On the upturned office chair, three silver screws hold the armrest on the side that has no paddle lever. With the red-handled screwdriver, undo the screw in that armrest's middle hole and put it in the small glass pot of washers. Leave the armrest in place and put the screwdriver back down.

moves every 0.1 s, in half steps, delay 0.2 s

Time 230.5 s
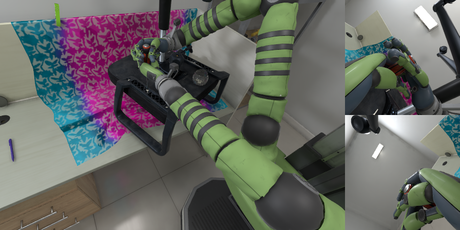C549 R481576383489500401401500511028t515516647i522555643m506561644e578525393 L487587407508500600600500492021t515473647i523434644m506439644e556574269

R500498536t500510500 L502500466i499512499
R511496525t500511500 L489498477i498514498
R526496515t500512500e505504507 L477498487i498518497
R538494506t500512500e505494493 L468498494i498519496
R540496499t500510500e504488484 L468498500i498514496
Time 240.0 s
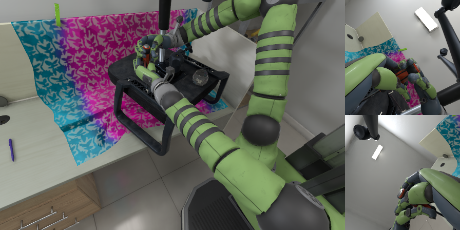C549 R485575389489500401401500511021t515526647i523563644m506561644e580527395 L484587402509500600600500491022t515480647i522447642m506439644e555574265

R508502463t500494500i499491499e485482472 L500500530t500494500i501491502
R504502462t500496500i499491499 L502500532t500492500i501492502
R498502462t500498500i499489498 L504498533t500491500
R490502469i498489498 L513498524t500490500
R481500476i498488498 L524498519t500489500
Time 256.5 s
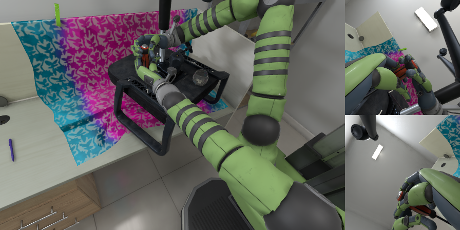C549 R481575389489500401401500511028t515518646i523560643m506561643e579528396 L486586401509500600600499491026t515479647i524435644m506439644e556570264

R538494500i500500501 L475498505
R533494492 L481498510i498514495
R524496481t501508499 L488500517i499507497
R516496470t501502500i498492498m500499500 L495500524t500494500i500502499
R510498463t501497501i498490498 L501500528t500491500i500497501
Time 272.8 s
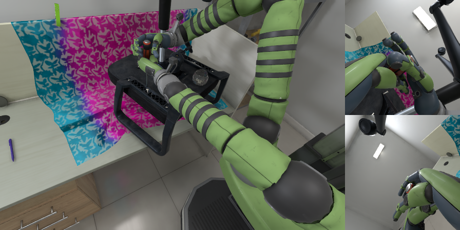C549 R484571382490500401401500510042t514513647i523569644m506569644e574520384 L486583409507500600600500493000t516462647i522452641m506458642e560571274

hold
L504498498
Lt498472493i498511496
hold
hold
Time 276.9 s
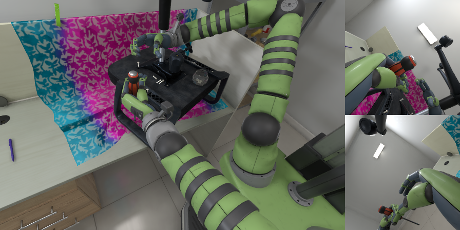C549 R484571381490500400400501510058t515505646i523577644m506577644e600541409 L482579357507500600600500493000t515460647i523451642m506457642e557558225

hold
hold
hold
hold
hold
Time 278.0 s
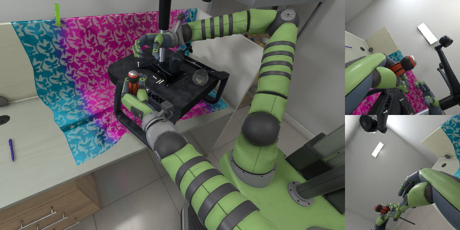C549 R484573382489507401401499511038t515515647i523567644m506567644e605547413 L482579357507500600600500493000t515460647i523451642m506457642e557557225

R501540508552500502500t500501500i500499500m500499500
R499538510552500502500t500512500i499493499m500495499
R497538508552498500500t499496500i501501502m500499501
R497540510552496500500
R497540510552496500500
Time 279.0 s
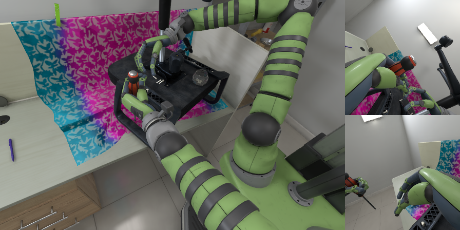C549 R484593387488567426401490506022t514523647i523560644m506559644e602532400 L482579357507500600600500493000t515460647i523450643m506457642e557558225

R502544502552496500500
R502540502553494498500
R498538502551494498500
R496536504551492496500
R493536507549492494500
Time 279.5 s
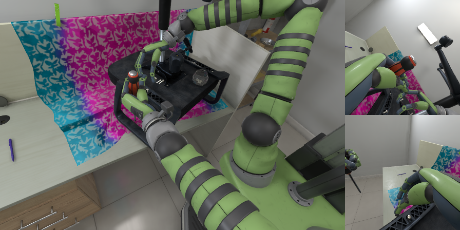C549 R483603389491588453401489500022t514523647i523560644m506559644e600526393 L482579357507500600600500493000t515460647i523450643m506457642e557558225

R493534511549492494500
R492532513543492491500
R492528513539492493500
R493524511533492492500
R495522509527494493500
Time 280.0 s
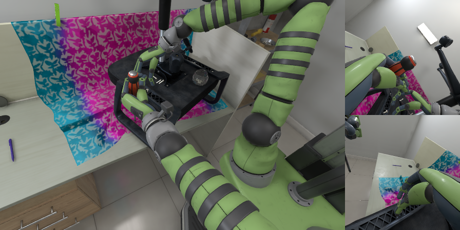C549 R482611393495598483401494492022t514523647i523560644m506559644e594520384 L482579357507500600600500493000t515460647i523450643m506457642e557558225

R497514506
R500506504510498497500
hold
hold
R502498498
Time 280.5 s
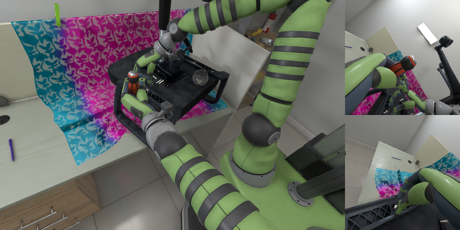C549 R481615396500600499401500488022t514523647i523560644m506559644e588517379 L482579357507500600600500493000t515460647i523450643m506457642e557557225

hold
hold
R504506498500500498500
R504514498500500496500
R502520498501500494500
R502522498501500492500
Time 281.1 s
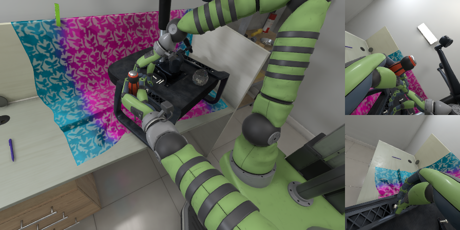C549 R481616396501600500401501487022t514523647i523560644m506559644e587517379 L482579357507500600600500493000t515460647i523450643m506457642e557557225

R502520498
R502518498501500494500
R502516498501500494500
R502514498
hold
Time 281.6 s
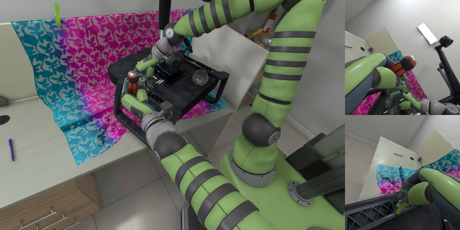C549 R481620396505600501401505487022t514523647i523560644m506559644e582516378 L482579357507500600600500493000t515460647i523450643m506457642e557557225

hold
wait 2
R502500498
R502502500t500502500i500497500m500497500
Rt500504500i500495500m500495500
Ri500495500m500495500
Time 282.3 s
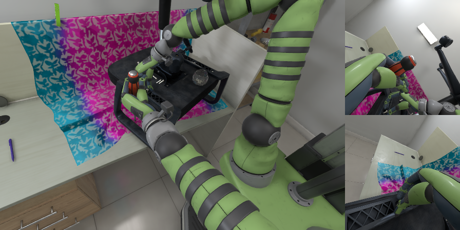C549 R481622396507600501401507487022t514523647i523560644m506559644e581516377 L482579357507500600600500493000t515460647i523450643m506457642e557557225

R502498498t500504499i500495500m500495500
Rt500503499i500495500m500495500
Rt500504500i500495500m500495500
Rt501500500i500495500m500498500
Ri500494500m500500499
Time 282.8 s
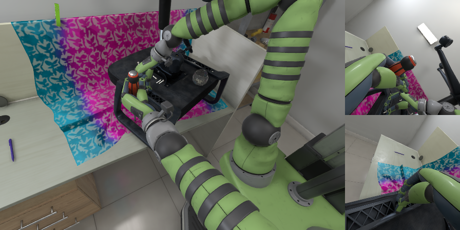C549 R481622396507600501401507487008t515528646i523551644m506551644e580516377 L482579357507500600600500493000t515460647i523450643m506457642e557557225

Rt500505500i499498499m500498499
Rt500510500i498497498m500496499
Rt500510500m500496499
Ri499496498m500496498
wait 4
R502498500
hold
hold
hold
R504496500t500511499i499496498m499495498
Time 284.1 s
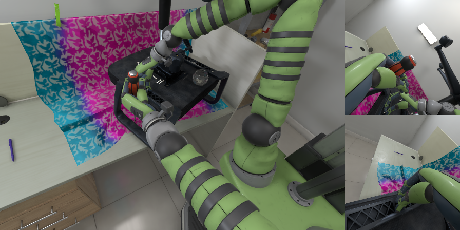C549 R481622396507600501401507487005t515530647i523548644m506550644e580516377 L482579357507500600600500493000t515460647i523450643m506457642e557557225

R504490500t500512499i499495498
R504486500t500513499
R502482500
R502482498t501512499i498494497m500495498
R500482498t501512499i499494497m500495498
R502498498
Rt501510500i499494498
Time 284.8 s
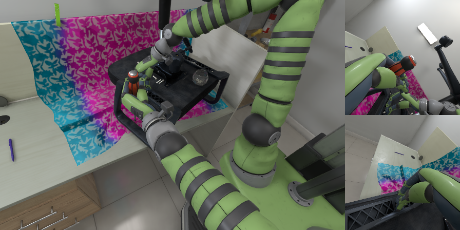C549 R481621396507600501401507487000t515534646i523546643m506548644e581516377 L482579357507500600600500493000t515460647i523450643m506457642e557558225

Rt500504500i499497499m500496498
hold
hold
hold
hold
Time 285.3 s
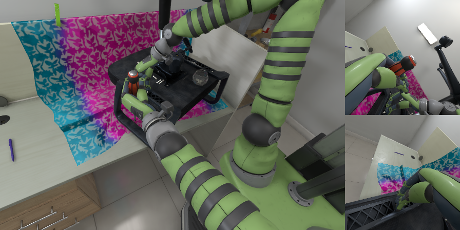C549 R481621396507600501401507487000t515533646i523545643m506548644e581516377 L482579356507500600600500493000t515460647i523450643m506457642e557557225

R502498498t501503500i499500499m500499499
Rt500497500i500506500m501505499
Rt500492501i500511501m501510500
Rt500491500i501511501m500510500
hold
Ri500503500m500502500
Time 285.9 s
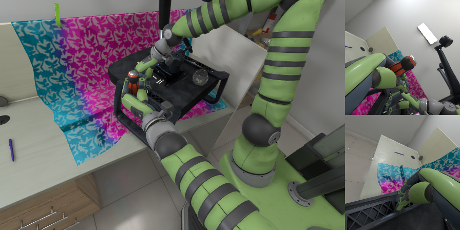C549 R481621396507600501401507487008t515530646i523552643m506553643e581516377 L482579357507500600600500493000t515460647i523450643m506457642e557557225

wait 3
R502498500500502500500
R502500500500506498500
R502504500500512496500
R502506498501516494500
R502506498501516494500
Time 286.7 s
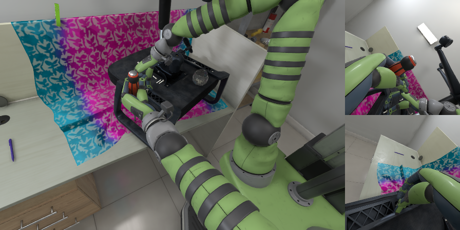C549 R481621396507600501401507488019t515525646i523559644m506558644e581516377 L482579357507500600600500493000t515460647i523450643m506457642e557557225

R502506498501516494500
R500506498501516494500
hold
hold
hold
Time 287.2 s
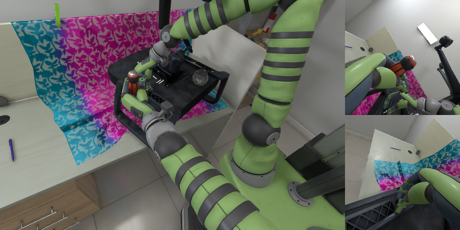C549 R481622396511599500401511498019t515525646i523559644m506558644e578515374 L482579357507500600600500493000t515460647i523450643m506457642e557557225

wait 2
R506498499
Rt500503500i500498501m500497500
Rt500505499i500496500m500495500
R506498499t500505500i500495500m500495500
Rt500501500i500495500m500495500
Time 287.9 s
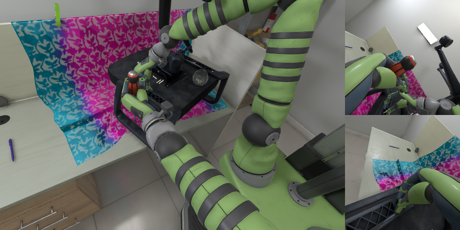C549 R481623396512599500401512501018t515525646i523558644m506558644e577515373 L482579357507500600600500493000t515460647i523450643m506457642e557557225

Rt500499500i500496500m500495500
Ri500495500m500500499
Ri500499500m500499500
Rt500506500i499498499m500498499
Rt500511500i499496498m500495499
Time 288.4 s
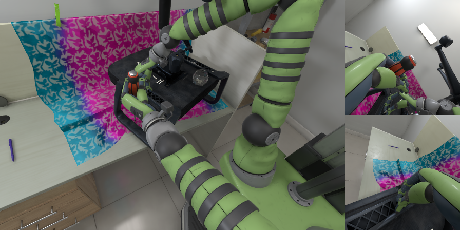C549 R481623396512599500401512501008t515528646i523551644m506552644e577515373 L482579357507500600600500493000t515460647i523450643m506457642e557557225

Rt500511500m500496498
Ri499494498m500495498
Rt501509499
hold
hold
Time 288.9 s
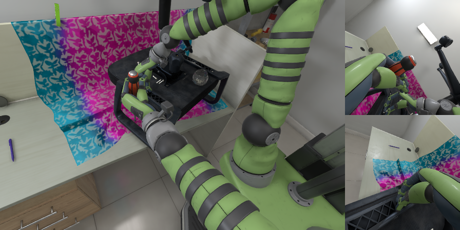C549 R481623396512599500401512501004t515532647i523549643m506551644e577515373 L482579357507500600600500493000t515460647i523450643m506457642e557557225

hold
Rt501512499i498494497
R504496498500490500500t501514499m499494497
R504496498500480500500i498493496
R504494500500470500500
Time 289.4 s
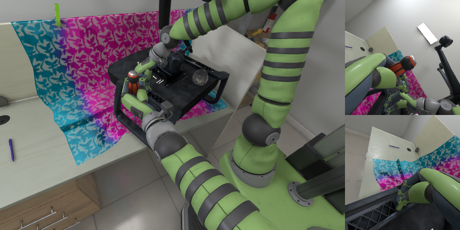C549 R481623395512599500401512500003t515532646i523548643m506551644e577515374 L482579357507500600600500493000t515460647i523450643m506457642e557557225

R502494500500464502500
R502492500500462502500
R502492500500462502500
R502490500500466500500
R504492498500472500500t500507500i500497500m500493498
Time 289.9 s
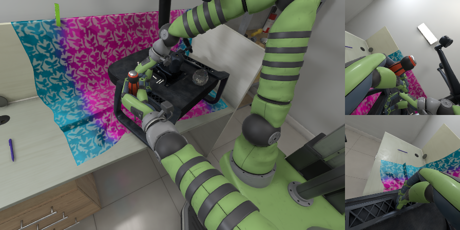C549 R481622396512599502402512482000t516536646i522545641m505551644e577516376 L482579357507500600600500493000t515460647i523450643m506457642e557557225

R504492498
hold
Rt500507499
hold
Rt500508499i499496499
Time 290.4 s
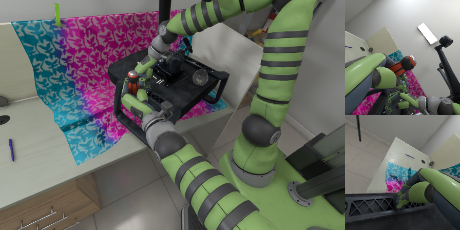C549 R481622396511599504406512468000t516537646i523545643m505550645e576516377 L482579357507500600600500493000t515460647i523450643m506457642e557557225

Ri499495498m501493497
Rt500509499
R506498499t500510499m500492497
R508498499i498495498
R510500499t500511499i498494498
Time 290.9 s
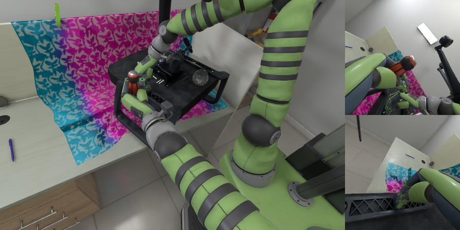C549 R481621396511599504406512468000t516537646i523545643m506550645e576516377 L482579357507500600600500493000t515460647i523450643m506457642e557557225

R508502499
R508502499t501503500i499499498m500500498
Rt501492501i501508500m500509500
Rt501484500i501515500m500514500
Rt500484500
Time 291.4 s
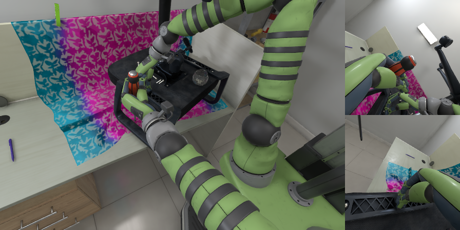C549 R482622396511599504406512468000t514537646i523547643m506548644e577516377 L482579357507500600600500493000t515460647i523450643m506457642e557557225

Ri500510501m500509500
Ri499506501m500506500
hold
Rm501502500
hold
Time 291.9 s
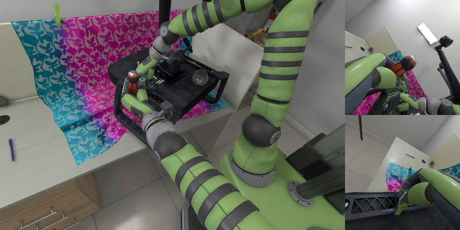C549 R483622396511599504406512468028t514521647i523564644m506564644e577516377 L482579357507500600600500493000t515460647i523450643m506457642e557557225

Ri500500499m501500500
Ri500499500m500499500
hold
Ri500498500m500498500
hold
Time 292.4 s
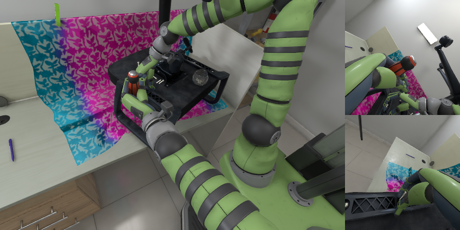C549 R483622396511599504406512468028t514521647i523563644m506563643e577516377 L482579357507500600600500493000t515460647i523450643m506457642e557557225

hold
Ri500499500
R502494498t500505500i500495500m500495500
R502492498
R500486498t500505500i500495500m500495500
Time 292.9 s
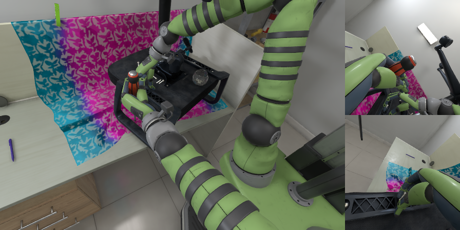C549 R483622396512599504406512468024t514522647i523561644m506561644e577516377 L482579357507500600600500493000t515460647i523450643m506457642e557557225

R500482498t500505500i500495500m500495500
R500480498t500505500i500495500m500495500
R500478498i500495500m500495500
R502478498t500501500i499498500m500499500
R506476501t501503500i499497499m500499500
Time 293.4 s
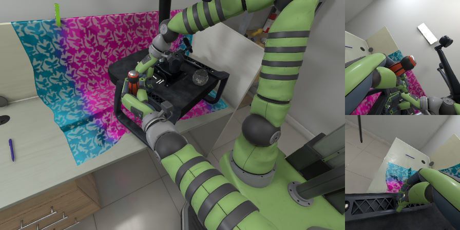C549 R482620396512599504406512467009t515529647i524553644m506553644e578516377 L482579357507500600600500493000t515460647i523450643m506457642e557557225

R508478501
R510480501t500503500 Lt498472493
R510484501m500499500
Ri500498500 Li498510496
Rt500501500
